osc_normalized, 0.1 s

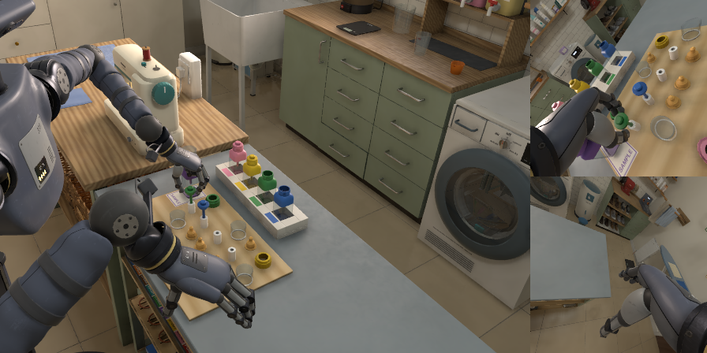R 474 -385 378, 0 0 -100, 100 0 0, 96, tips 15 -12 123, 21 106 124, 4 106 125, -13 107 122, -28 104 102. L 395 311 96, 0 0 -100, -100 1 0, 34, tips 15 -22 125, 24 -70 126, 6 -72 125, -10 -40 66, -21 -40 59. Base. Camera 507 -902 987, 7 82 -57, 100 -6 4

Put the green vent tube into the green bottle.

[0.000, 0.000, 0.000, 0.000, 0.000, 0.000, -1.00, 0.000, 0.000, 0.000, 0.000, 0.000, 0.000, 0.000, 0.000, 0.000, 0.000, 0.000, 0.000, 0.000, 0.000, 0.000, 0.000, 0.000, 0.000, 0.000, 0.000, 0.000, 0.47, 0.000, -0.012, 0.000, 0.000, 0.014, 0.000, 0.000, 0.009, 0.000, 0.000, 0.000, 0.000, 0.000, 0.000, 0.000, 0.000, 0.000, 0.000]
